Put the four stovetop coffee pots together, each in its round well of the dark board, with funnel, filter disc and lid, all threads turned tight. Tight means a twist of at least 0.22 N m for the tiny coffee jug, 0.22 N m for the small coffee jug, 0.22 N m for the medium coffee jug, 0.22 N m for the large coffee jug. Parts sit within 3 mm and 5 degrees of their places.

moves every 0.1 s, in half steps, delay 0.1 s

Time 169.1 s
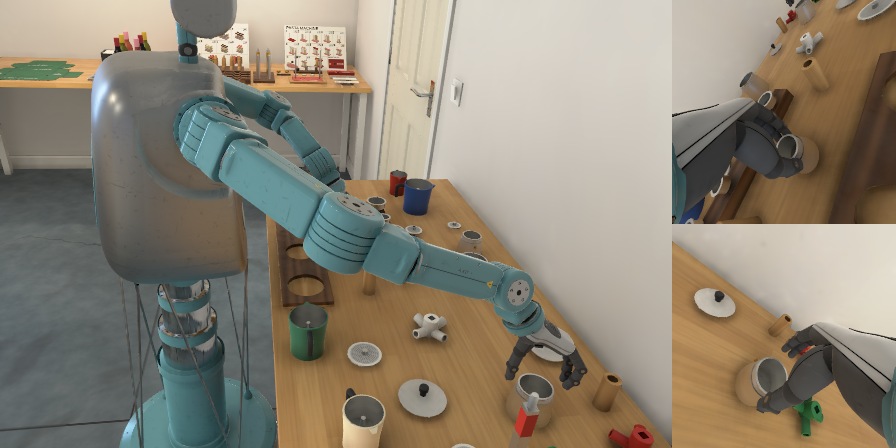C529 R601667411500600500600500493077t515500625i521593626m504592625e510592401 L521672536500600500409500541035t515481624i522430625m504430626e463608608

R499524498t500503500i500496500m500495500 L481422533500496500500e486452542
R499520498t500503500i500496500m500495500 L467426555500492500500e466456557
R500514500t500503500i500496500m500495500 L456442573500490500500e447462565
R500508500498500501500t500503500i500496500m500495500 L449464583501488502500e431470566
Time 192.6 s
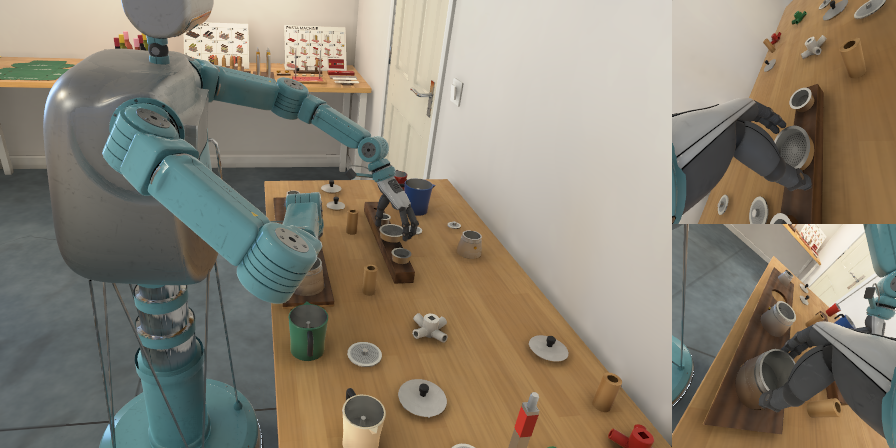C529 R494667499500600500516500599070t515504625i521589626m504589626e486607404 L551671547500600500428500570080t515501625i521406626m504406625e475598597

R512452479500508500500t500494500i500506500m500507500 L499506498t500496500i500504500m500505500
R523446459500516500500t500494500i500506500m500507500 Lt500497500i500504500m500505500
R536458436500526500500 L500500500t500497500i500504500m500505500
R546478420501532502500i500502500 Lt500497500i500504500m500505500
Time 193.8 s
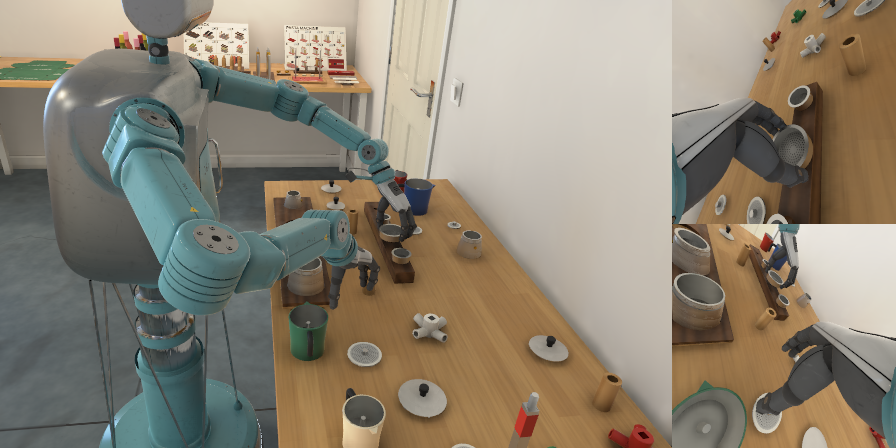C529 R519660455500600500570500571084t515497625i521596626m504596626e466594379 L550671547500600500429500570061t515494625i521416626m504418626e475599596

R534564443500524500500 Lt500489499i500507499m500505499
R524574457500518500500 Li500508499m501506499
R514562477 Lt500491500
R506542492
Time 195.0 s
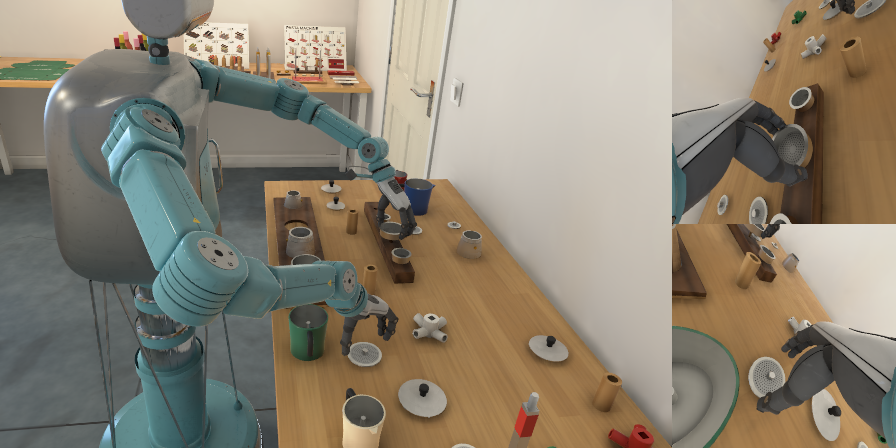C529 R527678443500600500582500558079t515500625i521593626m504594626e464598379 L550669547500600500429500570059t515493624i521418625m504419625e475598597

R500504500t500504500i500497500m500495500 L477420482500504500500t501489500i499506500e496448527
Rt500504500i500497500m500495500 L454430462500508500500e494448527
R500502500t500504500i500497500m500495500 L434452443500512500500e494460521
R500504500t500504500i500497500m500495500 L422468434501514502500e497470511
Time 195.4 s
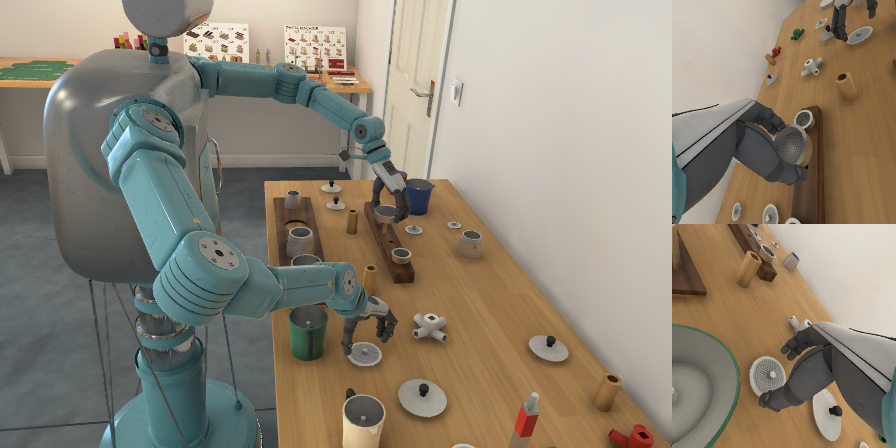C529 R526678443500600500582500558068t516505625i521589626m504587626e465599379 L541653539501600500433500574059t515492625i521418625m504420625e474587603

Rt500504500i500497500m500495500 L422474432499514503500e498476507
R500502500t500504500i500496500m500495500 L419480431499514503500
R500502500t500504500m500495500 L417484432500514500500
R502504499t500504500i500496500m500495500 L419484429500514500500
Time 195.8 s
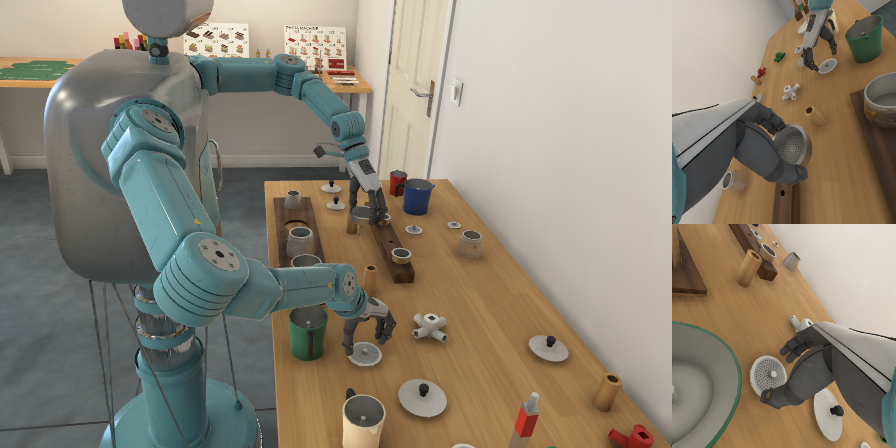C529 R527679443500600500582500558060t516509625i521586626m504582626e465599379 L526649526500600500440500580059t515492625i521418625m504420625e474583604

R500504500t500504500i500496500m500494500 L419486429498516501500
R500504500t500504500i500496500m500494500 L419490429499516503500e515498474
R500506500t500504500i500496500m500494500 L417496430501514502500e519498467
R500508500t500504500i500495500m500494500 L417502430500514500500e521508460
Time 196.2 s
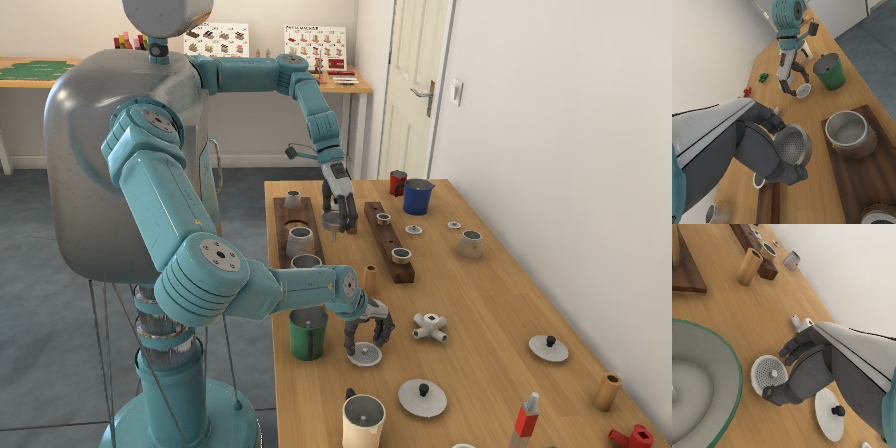C529 R527680443500600500581500558049t516514625i521581626m504574626e465599380 L508646511500600500449500586059t515492625i521418625m504420625e476582600

R500508500t500504500i500495500m500494500 L422516434500514500500e520522458
R500506500t499504500i500495500m500494500 L448548456498510501500e512540465
R500506500t499504500i500494500m500494500 L474576477498506501500
R500506500t500505500i500494500m500494500 L491570492
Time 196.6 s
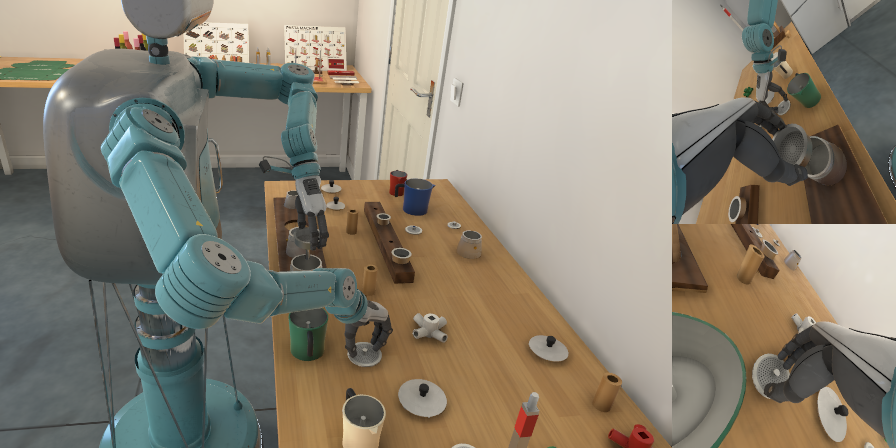C529 R527681443500600500582500558038t515518625i521575626m504567626e465600380 L495653499500600500456500590059t515492625i521418625m504420625e480587592

R500506500t500505500i500494500m500494500 L497550499
R500506500t500505500i500494500m500494500 L500526500
R500506500t500505500i500494500m500494500
R500504500t500506500i500494500m500494500
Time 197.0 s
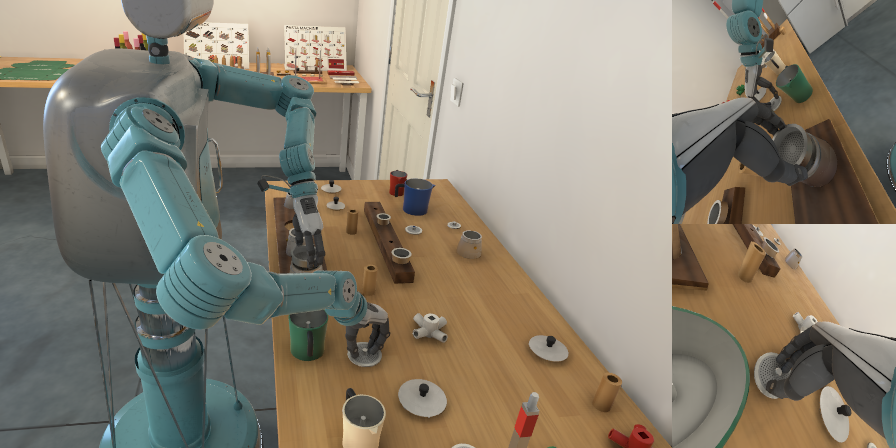C529 R527683443500600500582500558024t515524625i521567626m504559626e465601381 L494663498500600500457500590059t515492625i521418625m504420625e479595590

Rt500506500i500493500m500494500
Rt500507500i500493500m500494500
Rt500507499i500493499m500498499
Rt500507499i500493499
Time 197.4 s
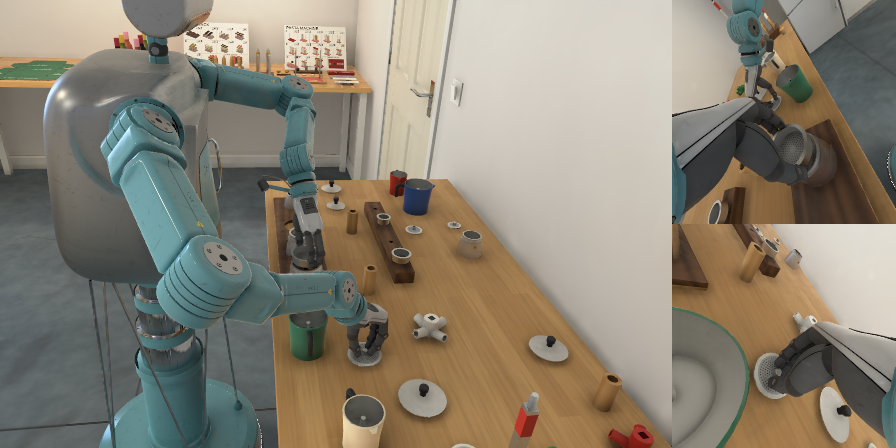C529 R527683443500600500581500558010t515531625i521558626m504553626e465601381 L494663498500600500457500590059t515492625i521418625m504420625e479595590

Rt500506500i500494500
Ri501500500
Rt500502499i500498499m500499500
Rt501506498i500496498m500497499 Lm500504500
Rt501509496i499492497m500496498
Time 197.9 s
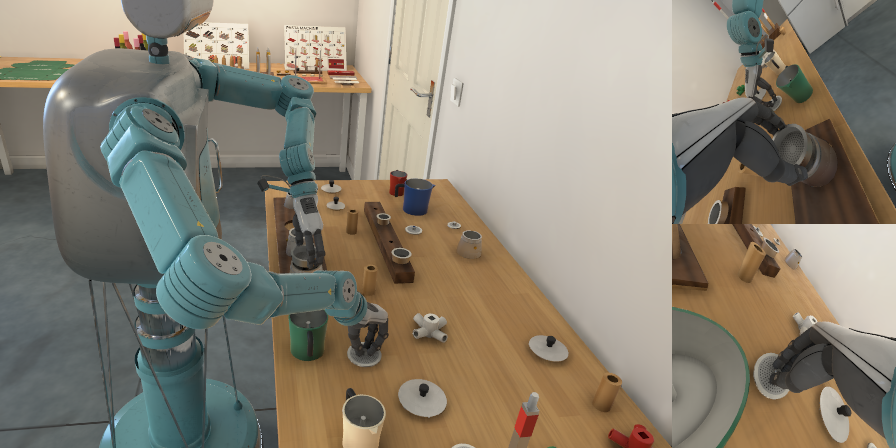C529 R527683443500600500582500558006t515535625i521556626m504554625e465601381 L494663498500600500457500590059t515492625i521418625m504420625e479595590

hold
Rt501510497i499492497m500496499
L500500500504500501500
L502500499515500501500
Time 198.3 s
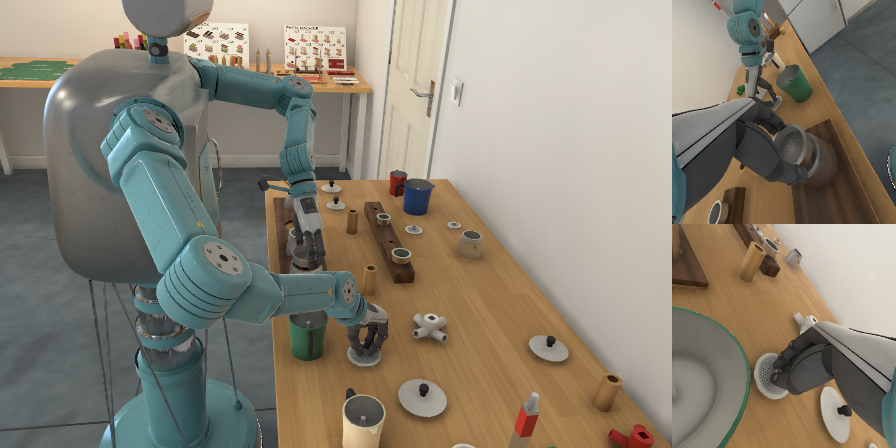C529 R527683443500600500582500558003t515535624i521555625m504552625e465601381 L494663498500600500457500590059t515492625i521418625m504419625e479595590

L501500497523502501500
L503502497524502503500
L503504497519500507500
L503504497
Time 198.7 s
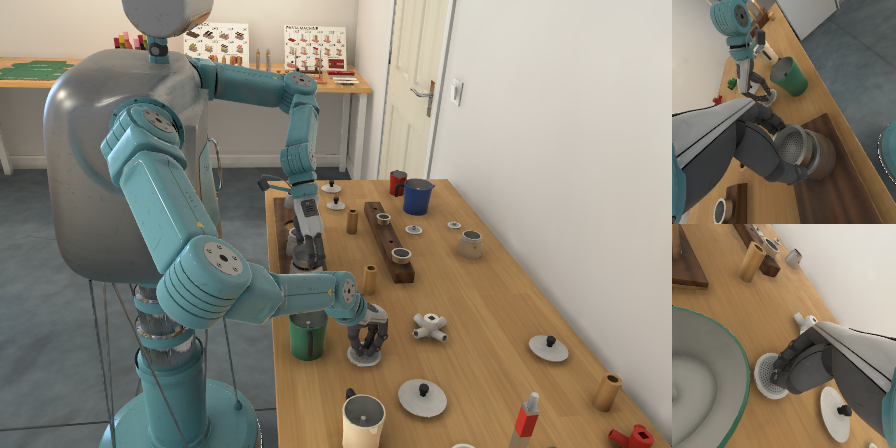C529 R527683443500600500582500558003t515535624i521555625m504551625e465601381 L494663498499599513458487590059t515492625i521418625m504419625e483591584

L501502496503500501500
L501502496
L503502495
L501504497492500496500
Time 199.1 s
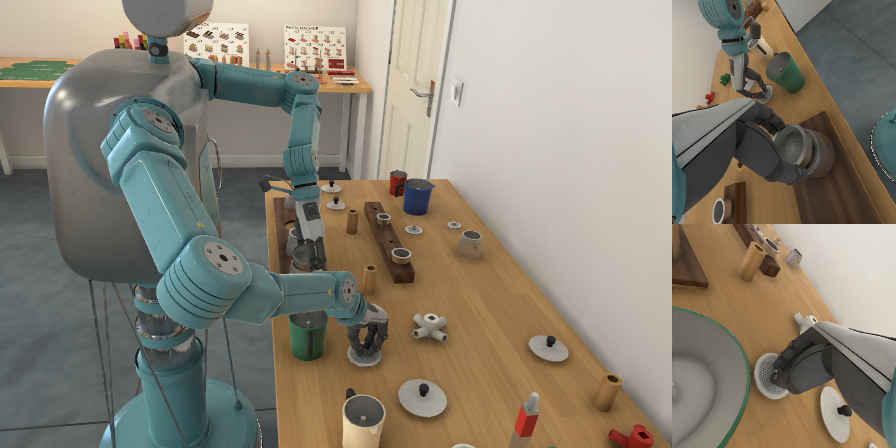C529 R527683443500600500581500558003t515535624i521555625m504551625e465601381 L495663498497598518458482589059t515492625i521418625m504420625e484590580

L499506503485500492500
L498506507481500492500
L498506507481498492500
L497506505483498493500
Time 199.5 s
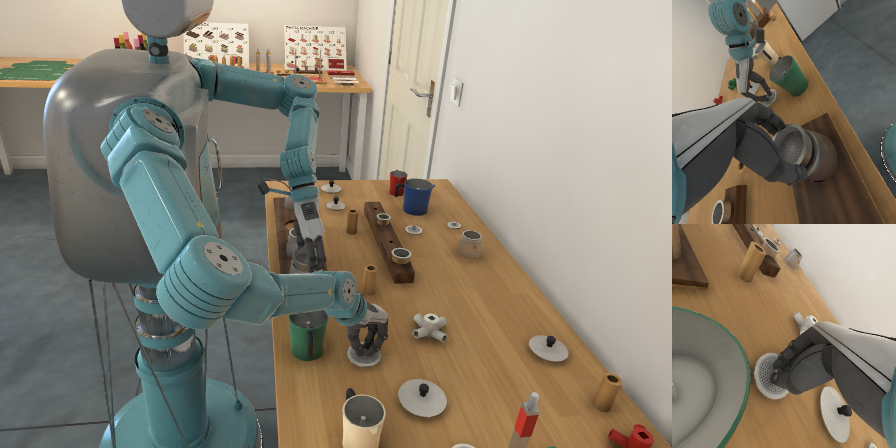C529 R527683443500600500581500558003t515535624i521555625m504551625e465601381 L495664498501600509458493590059t515492625i521418625m504419625e481594585

L495504506487500493500
hold
L501502502497500499500
hold
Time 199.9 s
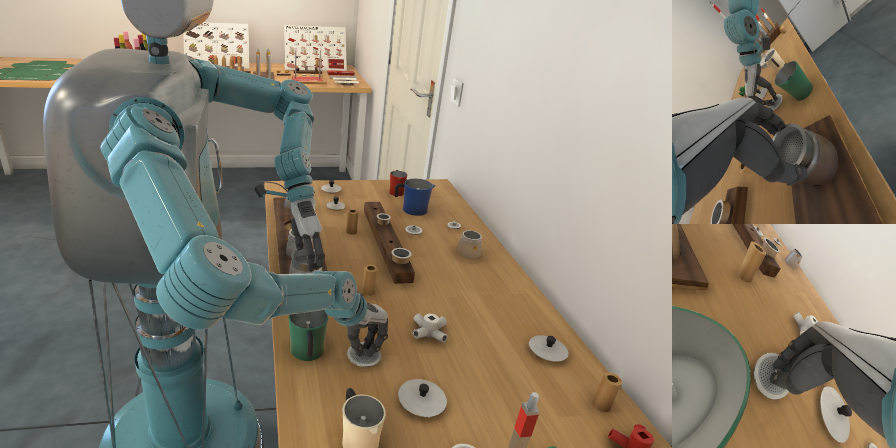C529 R527683443500600500582500558003t515535624i521555625m504551625e465601381 L494665498506600499457503590059t515492625i521417625m504419626e478598591

hold
L500504500t500492500i500505500m500503499
R500500500 L500506500t500497500i500502500m500501500
R500486500 Lt500501500i500499500m500499500
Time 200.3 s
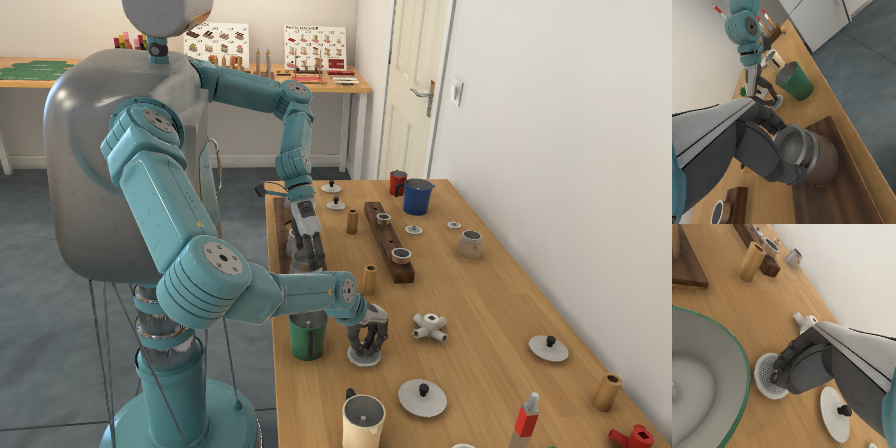C529 R527683443500600500582500558003t515535624i521555625m504551625e465601381 L494665498506600499457503590059t515492625i521417625m504419625e478598591

R497468505500498500500 L501506502t500501500i500499500m500498500
R485450526500488500500 L500504500t500502500i500498500m500498500
R471442549500480500500 L500500500t500502500i500497500m500497500e504492499
R461446569501472502500 L501486502t500505500i500493500m500492500e506482500
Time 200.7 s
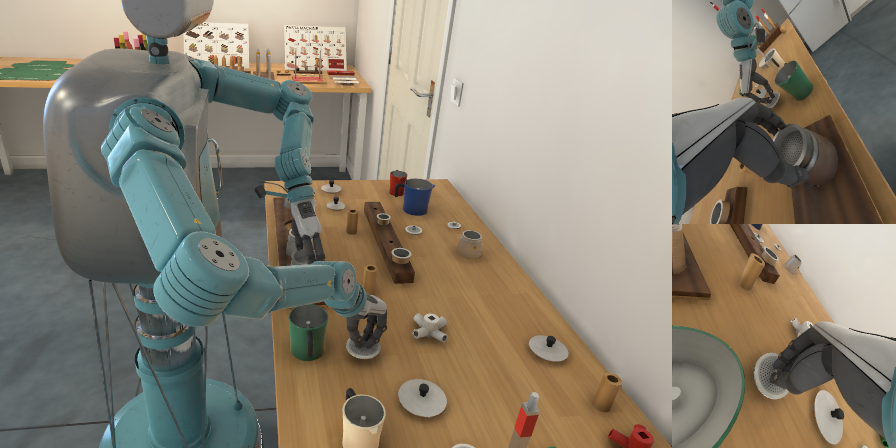C529 R524675447500600500578500563003t515535624i521555625m504551625e465597379 L494665498506600499457503590064t515495624i521415625m504417625e478598591

R456454579501468502500 L506470505501498502500t500511500i500488500m500486500e504476507
R453462584500466500500 L522464529501492502500t500509500i500491500m500489500e495470525
R451466585500466500500 L541466556501486502500t500503500
R449468585500466500500 L553478573501480502500t500498500m500499500
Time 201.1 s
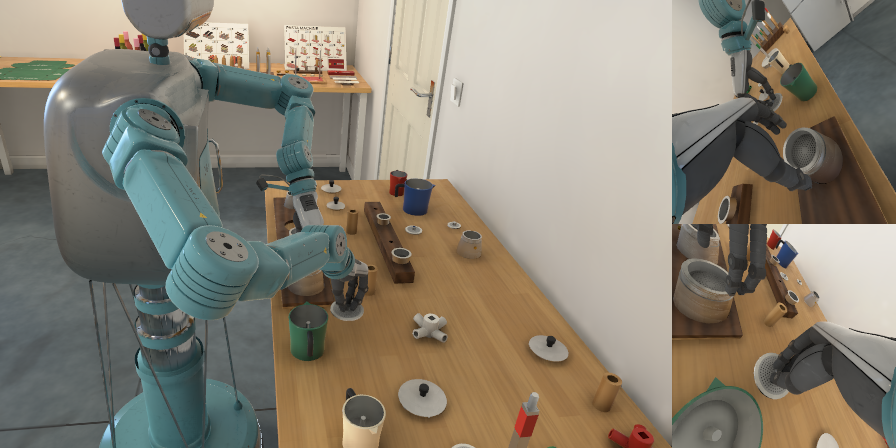C529 R516666462500600500564500577003t515535624i521555625m504551625e469597381 L496660501505600500455503589085t515505624i521405625m504405626e478594593

R449470585500466500500e545502536 L560492582501478502500
R449472585501464502500 L562502583501478502500
R451470585501464502500 L562506583501476502500
R451472585500466500500 L560508582498476501500
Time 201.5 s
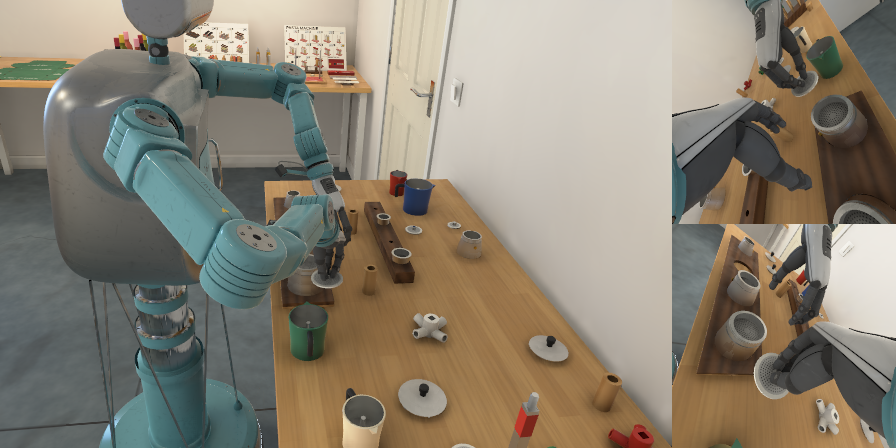C529 R503659482500600500538500593003t515535624i521555625m504551625e481598392 L510658520503600500439502580084t515503625i521404625m504404626e471588606

R456474579500468500500 L560508582500478500500e478488530
R465478561500476500500 L560510582501478502500
R479486538500484500500 L561510581501476502500
R489494518t500509497m501496498 L560514582501476502500
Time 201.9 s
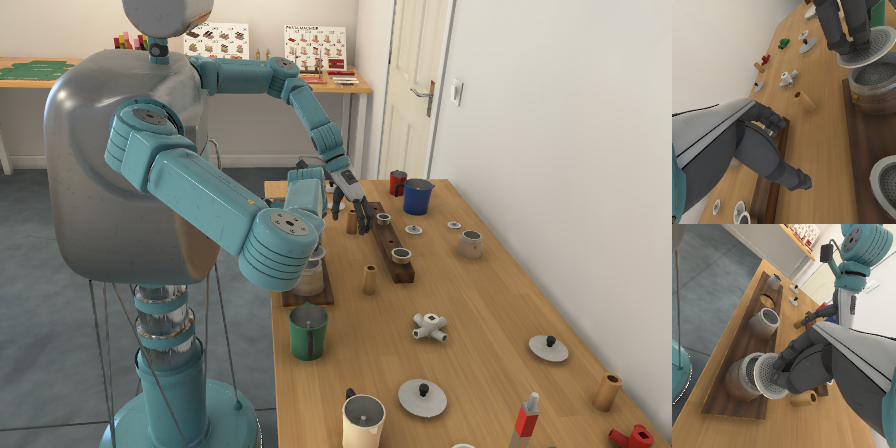C529 R495654497500600499518501598003t515535624i521555625m504551625e489599403 L523660538502600500427501568084t515503625i521404625m504404626e467587612

L560514584501478502500
L560514582500478500500
L560514582500478500500e497500503
L559516580500478500500e503502497
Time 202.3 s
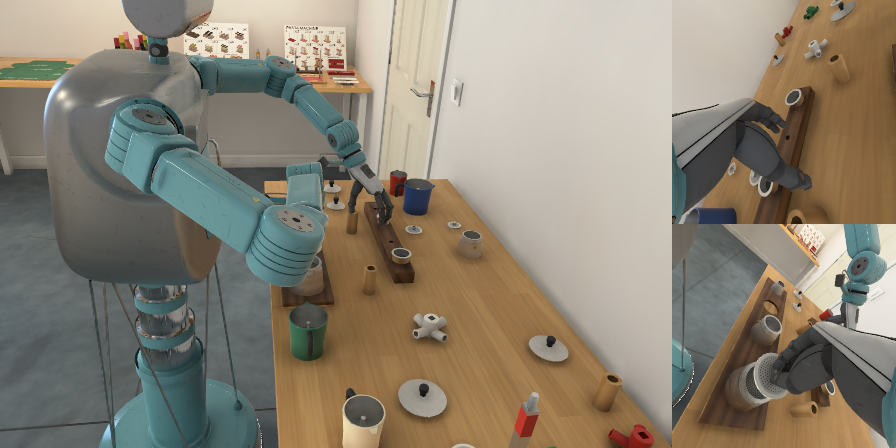C529 R494653499500600499516501599003t515535624i521555625m504551625e489600403 L536663556501600500416500554084t515503625i521404625m504404626e465587614

L555516575500478500500
L540516554501484502500
L525512534500490500500
L511508515
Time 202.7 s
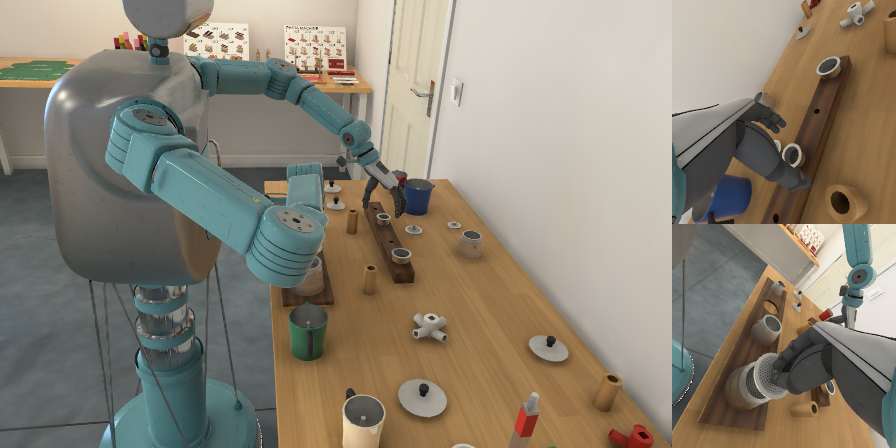C529 R494653499500600499516501599003t515535624i521555625m504551625e489600403 L546666570499600500409499542084t515503625i521404625m504404626e467589612

L504504505
L502500499500500500500
hold
hold
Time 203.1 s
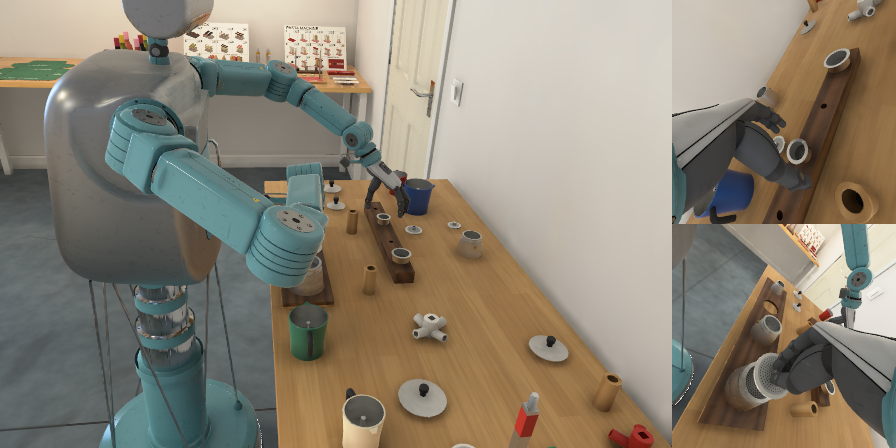C529 R494653499500600499516501599003t515535624i521555625m504551625e489600403 L547667572500600500409500541084t515503625i521404625m504404626e467590612

hold
R500504500
R500508500
R500512500
R500512500
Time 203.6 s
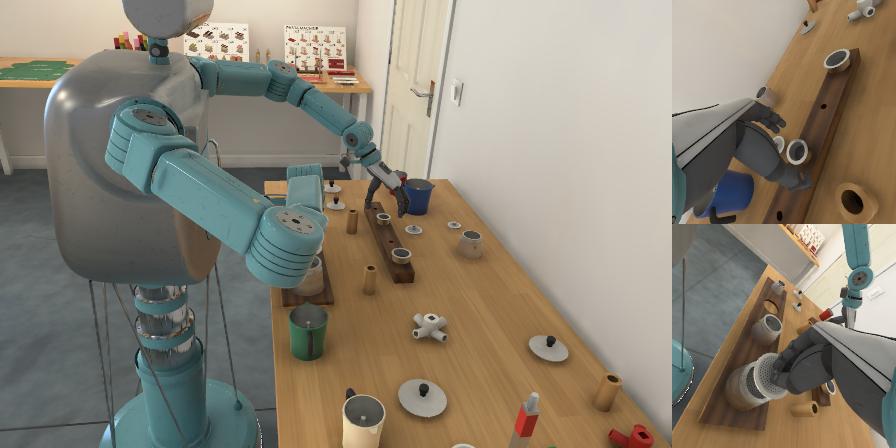C529 R494654499500600499516501599003t515535624i521555625m504551625e489600403 L547667572500600500409500541084t515503625i521404625m504404626e467590612

R500510500
R500510500
R500512500
R500512500
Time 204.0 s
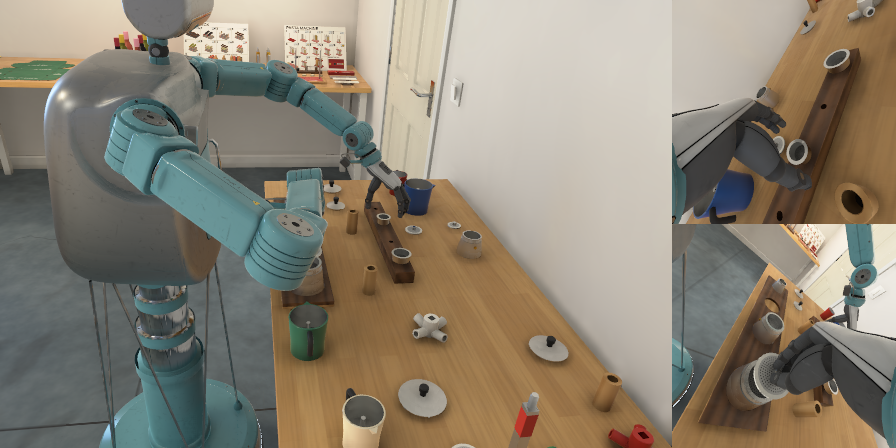C529 R494656499500600499516501599003t515535624i521555625m504551625e488601403 L547667572500600500409500541084t515503625i521404625m504404626e467590612

R500510500
R500510500
R500510500
R500510500
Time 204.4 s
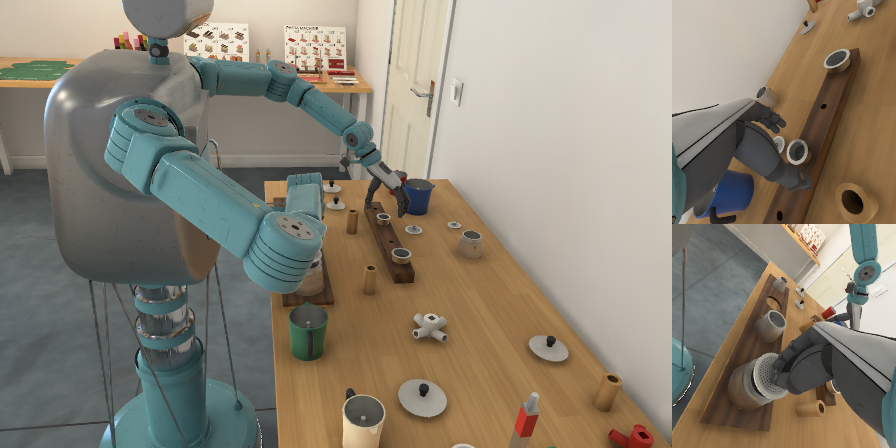C529 R494659499500600499516501599003t515535624i521555625m504551625e488603403 L547667572500600500409500541084t515503625i521404625m504404626e467590612

R500510500
R500510500
R500510500
R500510500
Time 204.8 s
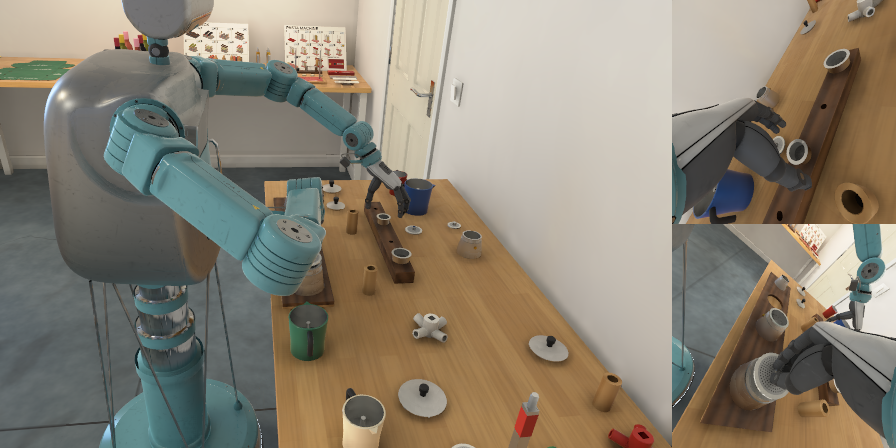C529 R494661499500600499516501599003t515535624i521555625m504551625e488604404 L547667572500600500409500541084t515503625i521404625m504404626e467590612

R500510500
R500510500
hold
hold
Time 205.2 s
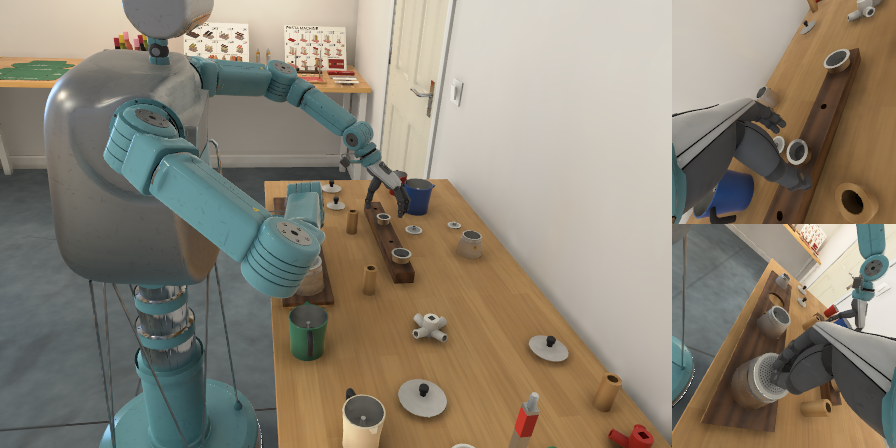C529 R494663499500600499516501599003t515535624i521555625m504551625e487605404 L547667572500600500409500541084t515503625i521404625m504404626e467590612

hold
Rt500506499i500496499m500498499 L500502500t500496500i500504500m500504500
R500500500t500501500i500499500m500499500 Li500505500
R500498500t500499500i500501500m500501500 L500504500t500496500i500505500m500504500
R500496500t500499500i500502500m500502500 L500506500t500496500i500505500m500505500
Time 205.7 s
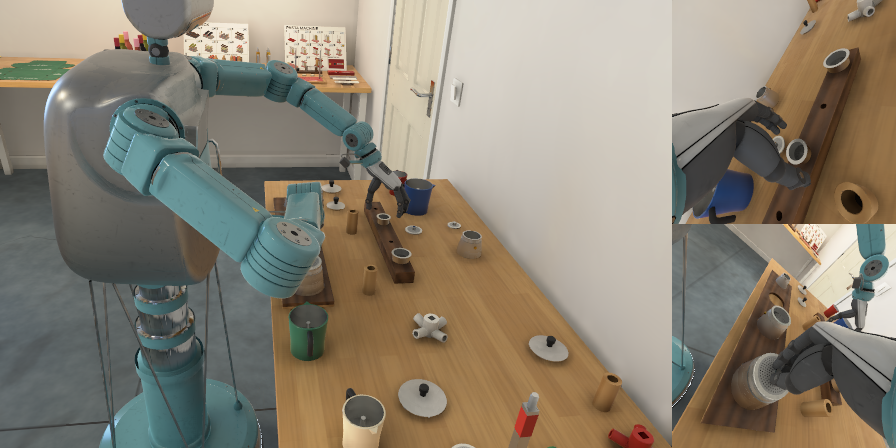C529 R494663499500600499516501599005t515533625i521555626m504552626e487605404 L547667572500600500409500541075t516499625i521409625m504408626e467590612

R500496500t500498500i500502500m500503500 L500510500t500496500i500505500
R500494500t500498500i500503500m500503500 L500512500t500496500i500505500m500505500
R500482500t500493500i500508500m500510500 L498512501t500496500i500505500m500505500
R503466495500502500500t500488500i500513500m500517500 L498514501t500496500i500505500m500505500
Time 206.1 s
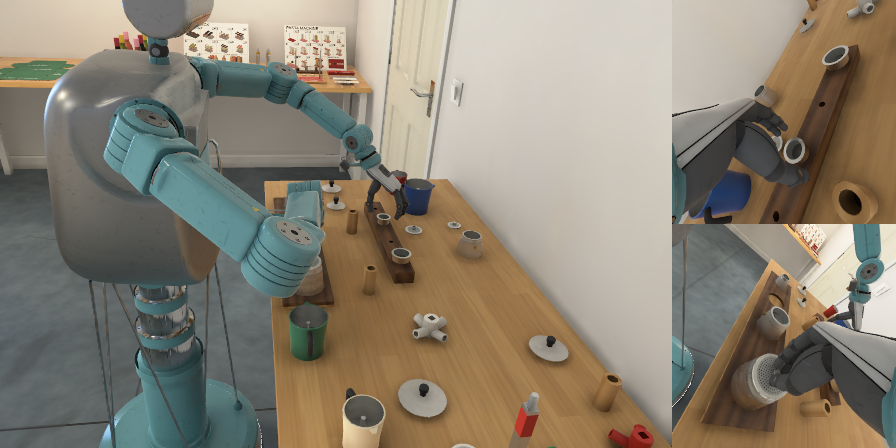C529 R494662499500600499516501599010t515531625i521558625m504555625e487605404 L547669572500600500409500541066t516495625i521414625m504413626e467591612

R519458469500512500500t500490500i500512500 L500516500t500496500i500505500m500505500
R536458440500524500500t500496500i500507500e475460447 L500516500t500496500i500505500m500505500
R549470422500532500500 L500514500t500496500i500505500m500505500
R552486414501536502500 L500512500t500496500i500505500m500506500
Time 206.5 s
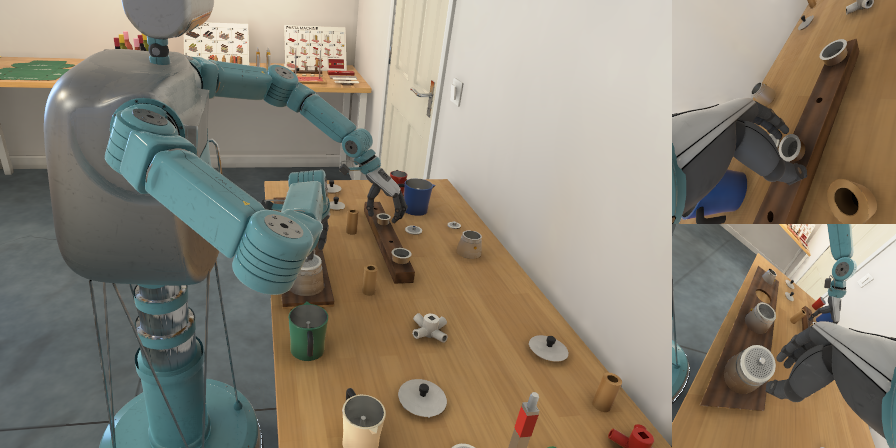C529 R499653490500600499528501596034t515522625i521571625m504571625e485599397 L547673572500600500409500541055t516490625i521420625m504419626e467593611

R555498409500538500500 L500508500t499496500i500505500m500506500
R557504408500538500500 Lt499496500i500505500m500506500
R555506409500536500500 Lt500496500i500505500m500506500
R555508409500536500500 Lt500495500i500505500m500506500
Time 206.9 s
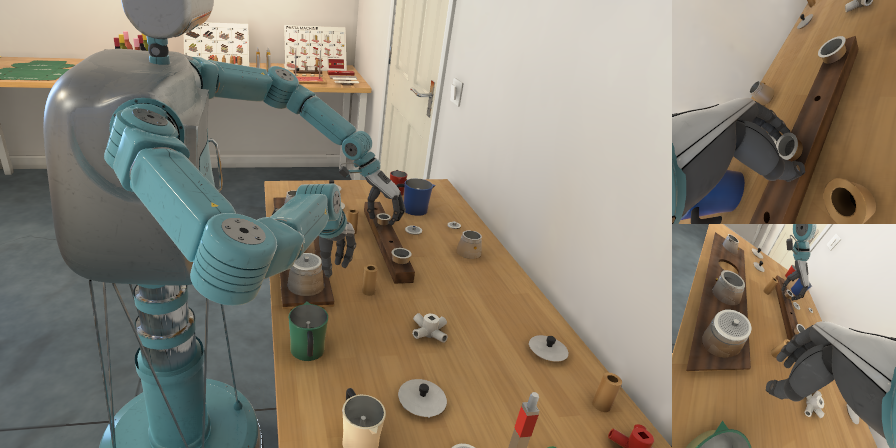C529 R511653470499600500554500584034t515522625i521571625m504571625e474594384 L547674572500600500409500541044t515485625i521426625m504426626e467594610

R556510411500538500500 Lt500495500i500505500m500506500
R555512409500538500500 Lt500495500i500505500m500506500
R555512409499538498500 Lt500495500i500505500m500506500
R556514411497538499500 Lt500495500i500505500m500506500
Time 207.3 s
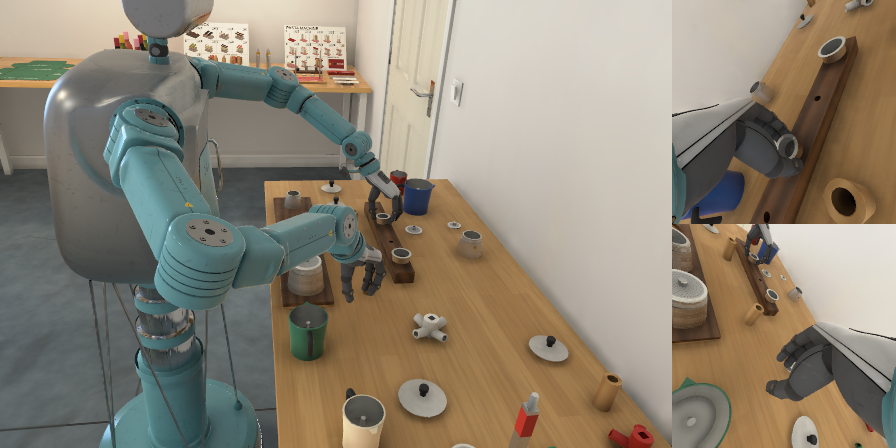C529 R525655448500600501578500563034t515522625i521571625m504571625e463590377 L547674572500600500409500541032t515480625i521432626m504434626e467594610

R556516411498536501500 Lt500497499i500502499m500501499
R556516411500536500500e492490494 Lt500493498i500504498m500502498
R556516411499538498500 Lt500489498i500506498m500504498
R555516409499538498500 Lm500504498
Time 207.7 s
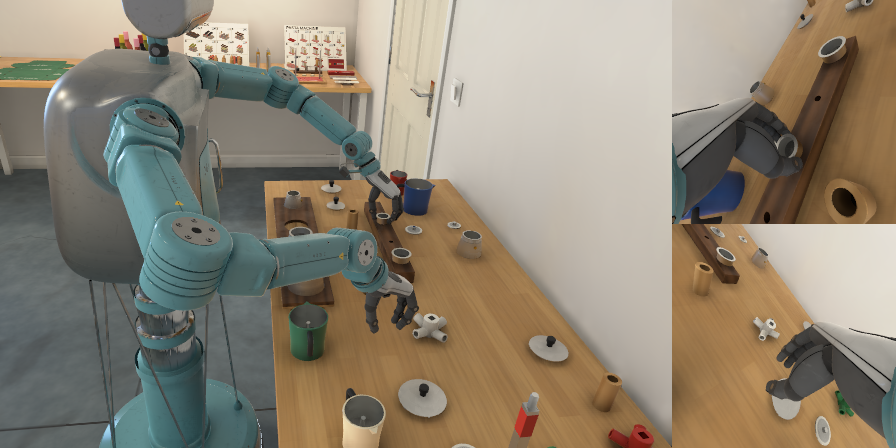C529 R536658431499600500590500543034t515522625i521571625m504571625e462589376 L547674572500600500409500541029t515478624i521433625m504434626e467594610

R553518410500536500500 Li500507498m500505498
R554520412500536500500 L500500500i499508498
R554520413497536499500
R554522413497536499500
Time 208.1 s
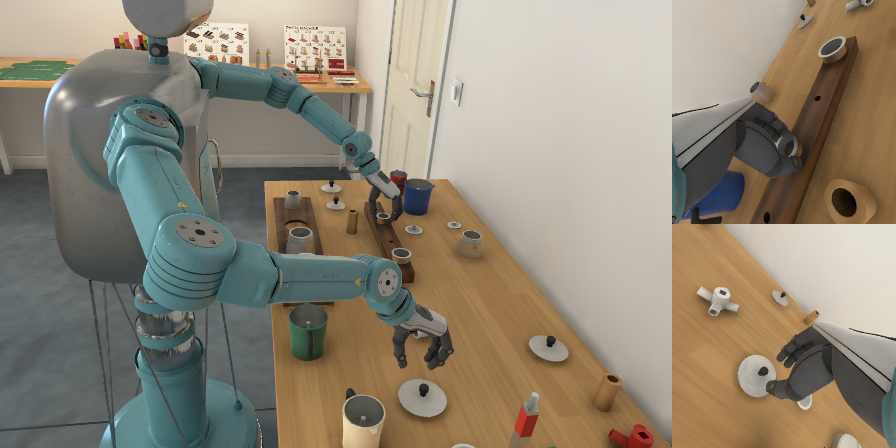C529 R549663409499600501599500513034t515522625i521571625m504571625e463591377 L547674572500600500409500541028t515477624i521434625m504435625e467594610

R554526412499536498500
R552532414499536498500
R550538419500534500500
R547544429498532501500e544524539
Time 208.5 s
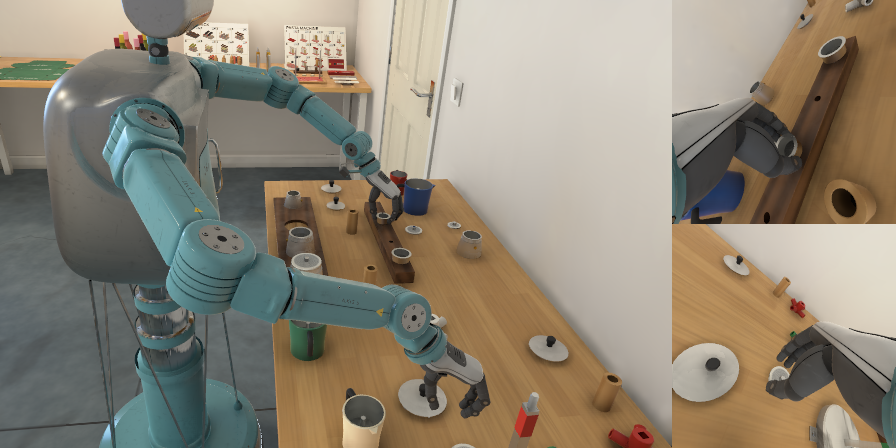C529 R559669393500600501599500489034t515522625i521571625m504571625e468594380 L547674572500600500409500541028t515477624i521434625m504435625e467594610

R533542452497522499500
R517534476497510499500
R505520490499504498500
hold
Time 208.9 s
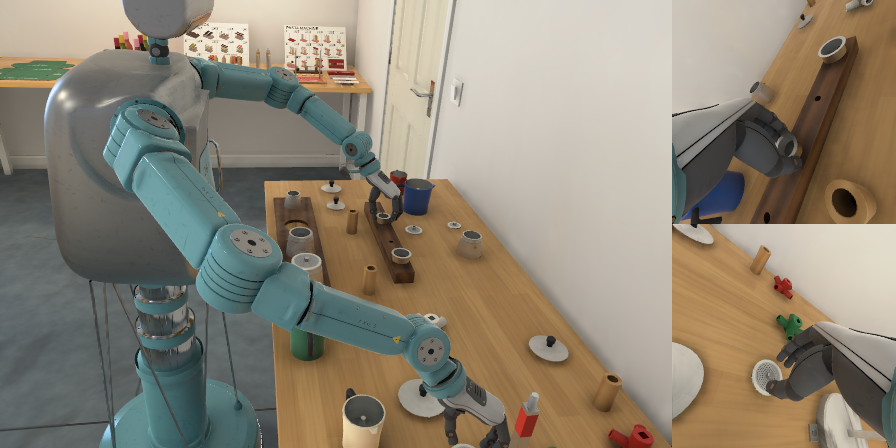C529 R565677383500600501597500475034t515522625i521571625m504571625e475600387 L547674572500600500409500541028t515477624i521434625m504435625e467594610

hold
R501500502
R501504502t500504500i500497500m500497500 L500498500
R503516501t500506500i500495500m500495500 L500482500
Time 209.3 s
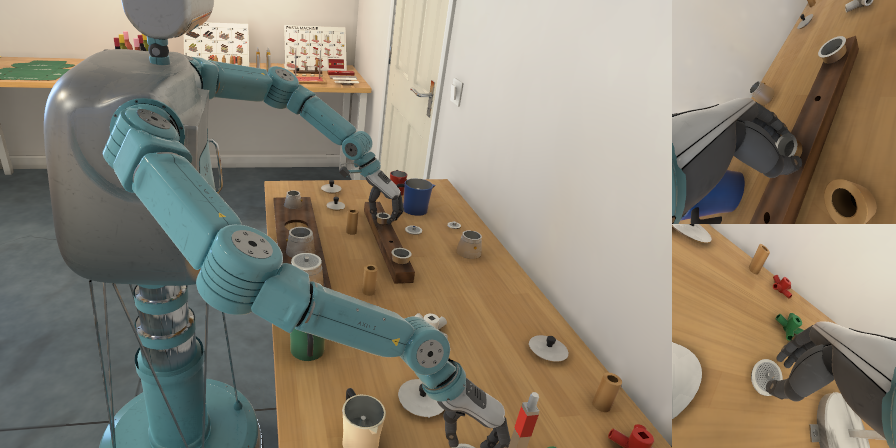C529 R566677384500600500597500475033t515523625i521571625m504571625e475600388 L547674572500600500409500541028t515477624i521434625m504435625e467594610

R503526501498500501500t500506500i500495500m500495500 L496462501
R503526501t500505500i500494500m500494500 L475444512500496500500e475458535
R501520502t500505500i500495500m500495500 L450436526500492500500e458450551
R497512499t500505500i500494500m500494500 L426448538500490500500
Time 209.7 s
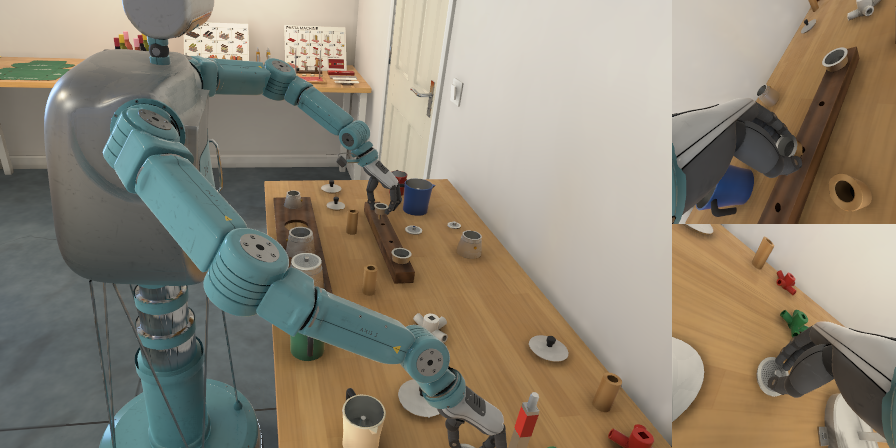C529 R566683384500600500597500475019t515530625i521563626m504564626e477603390 L542663574500600500408500539028t515477624i521434625m504435625e462586617

Rt500505500i500494500m500494500 L410468547501488502500
R500504500t500505500i500494500m500494500 L404482549501486502500
Rt500506500i500494500m500494500 L404488549498484501500
Rt500505500i500494500m500494500 L403492550498486501500
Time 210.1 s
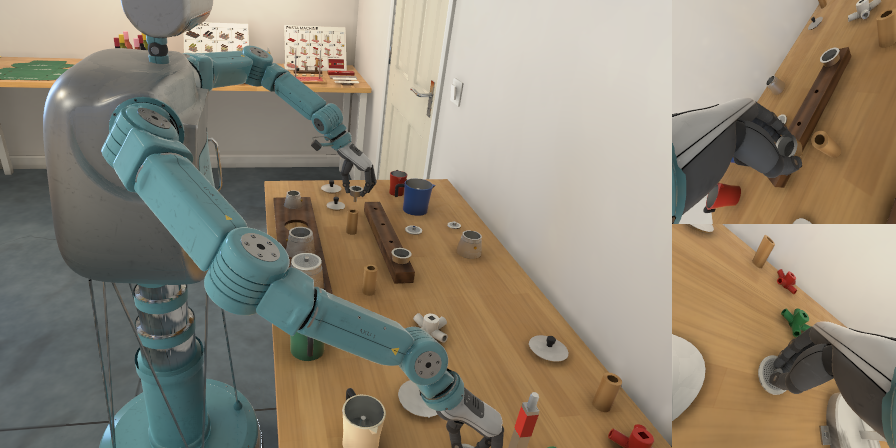C529 R566683384500600500597500475006t515535625i521557626m504557626e477603391 L521658585501600500404501529028t515477624i521434625m504435625e442583630

Rt500500499i500494500m500499500 L401494550501486502500
Rt500505498i499497498m500498498 L403496550501486502500
Rt500509497i499496497m500497498 L403498552501486502500
Rt501513496i499495497 L403504552501486502500
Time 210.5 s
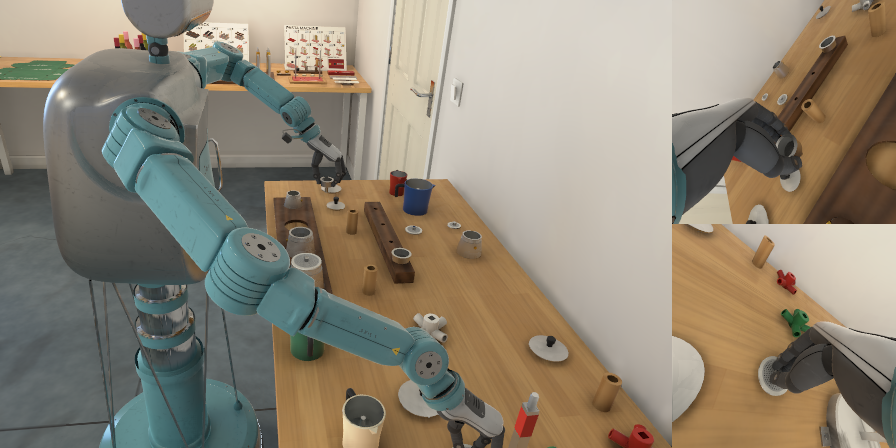C529 R566683384500600500597500475004t515535625i521554626m504555625e477603391 L502657595500600500402500520028t515477624i521434625m504435625e424583636

Rt501511496 L404510549499486503500
Ri500494498m501496498 L415528542498486501500
Rt501510497 L431546534500488500500
L460552521
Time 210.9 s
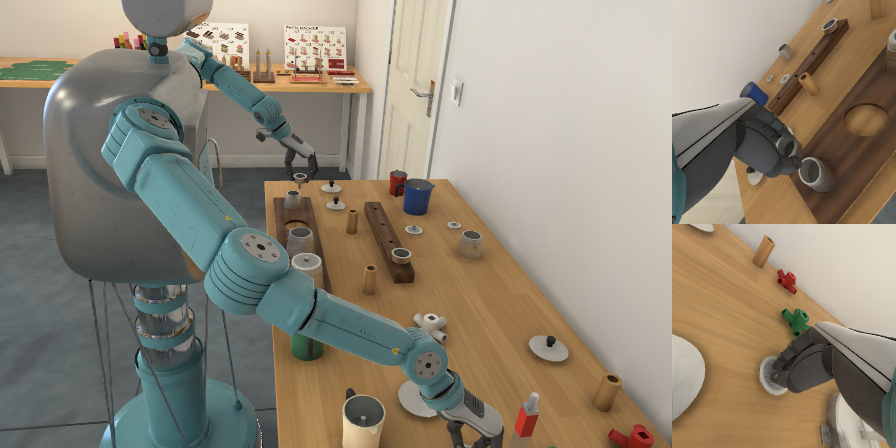C529 R566683384500600500597500475003t516537624i521554625m504556625e477603391 L483661604500600500400500509028t515477624i521434625m504435625e402581637

L488546508
L500526500501500502500
hold
L499500498
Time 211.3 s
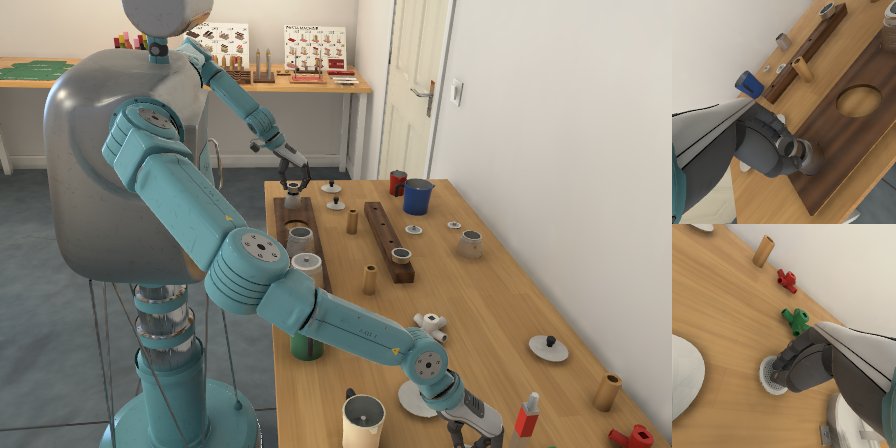C529 R566683384500600500597500475002t516538624i522554625m504556625e477603391 L479669606500600500400500508028t515477624i521434625m504435625e401581636

hold
hold
L504502501502500512500
L506506500501500523500
L506508498501500523500
